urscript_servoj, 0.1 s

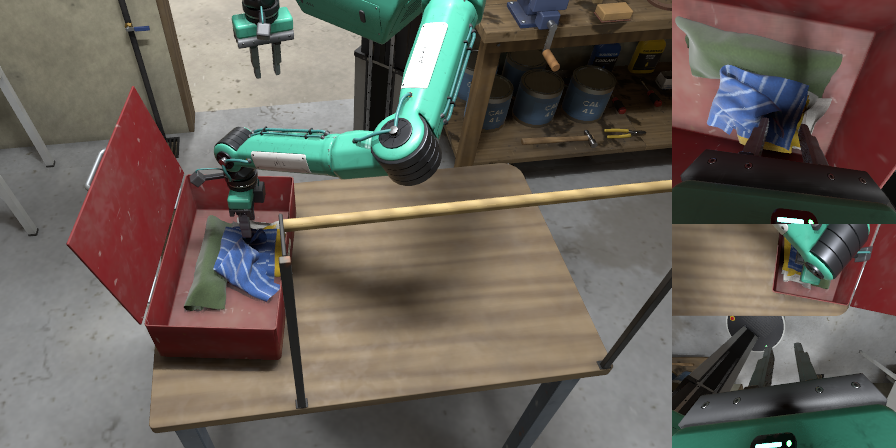R joints 111 19 -104 131 -80 73 53, 353 -21 364, 1 -1 -100, 82 -58 1, 30. L joints 70 19 -105 94 63 -73 27, 526 38 77, 8 6 -99, -82 -56 -10, 44. Torso joints 810. Base. Camera 1088 704 1091, -51 -38 -77, -60 80 0
servoj([1.9387, 0.3334, -1.8168, 2.2783, -1.3887, 1.2708, 0.9221]) # right
rq_move(185) # right
servoj([1.2291, 0.3374, -1.8382, 1.6356, 1.1053, -1.2753, 0.4696]) # left
rq_move(152) # left
set_torso([0.810])
set_base([0.000, 0.000, 0.0000])

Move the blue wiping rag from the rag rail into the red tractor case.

servoj([1.2396, 0.3547, -1.8190, 1.6499, 1.1414, -1.2809, 0.4475]) # left
set_base([0.000, 0.000, -0.0004])
